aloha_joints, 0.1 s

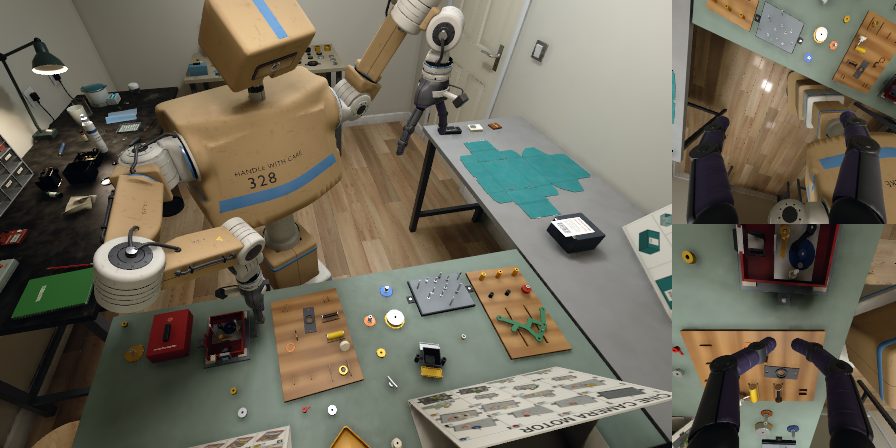R joints 94 25 -116 132 -69 -13 38, 250 -205 105, 0 0 -100, -91 41 0, 17, tips 0 -17 146, 0 16 147. L joints 165 28 -129 105 -84 60 -123, 298 281 478, 0 0 -100, 0 -100 0, 126, tips 0 75 146, 0 -74 147. Torso joints 587. Base. Camera 725 -303 888, -56 42 -71, 60 80 -1
[2.879, 0.489, -2.255, 1.840, -1.466, 1.054, -2.147, 1.00, 0.000, 0.075, 0.146, 0.000, -0.074, 0.147, 1.643, 0.440, -2.032, 2.298, -1.203, -0.235, 0.656, 0.13, 0.000, -0.017, 0.146, 0.000, 0.016, 0.147, 0.587, 0.000, 0.000, 0.000]

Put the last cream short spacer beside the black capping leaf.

[2.880, 0.489, -2.253, 1.842, -1.466, 1.055, -2.145, 1.00, 0.000, 0.075, 0.146, 0.000, -0.074, 0.147, 1.643, 0.441, -2.033, 2.301, -1.203, -0.237, 0.658, 0.13, 0.000, -0.017, 0.146, 0.000, 0.016, 0.147, 0.587, 0.022, 0.042, 0.020]
